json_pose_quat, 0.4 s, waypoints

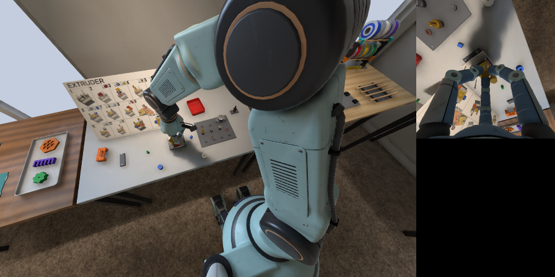R 374 232 903, 1 1 -100, -43 90 0, 11, tips 0 -13 146, 12 7 147, -12 7 147. Base. Head -17 61. Camera 38 191 1450, 46 -14 -88, -30 -95 0
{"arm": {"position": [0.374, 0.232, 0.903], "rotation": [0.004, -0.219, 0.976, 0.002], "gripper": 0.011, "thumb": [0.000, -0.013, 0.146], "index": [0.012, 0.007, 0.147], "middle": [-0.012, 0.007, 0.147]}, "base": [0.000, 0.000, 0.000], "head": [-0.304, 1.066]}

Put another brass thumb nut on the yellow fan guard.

{"arm": {"position": [0.375, 0.232, 0.902], "rotation": [0.007, -0.224, 0.975, 0.000], "gripper": 0.000, "thumb": [0.000, -0.004, 0.142], "index": [0.000, 0.000, 0.140], "middle": [0.000, 0.000, 0.140]}}
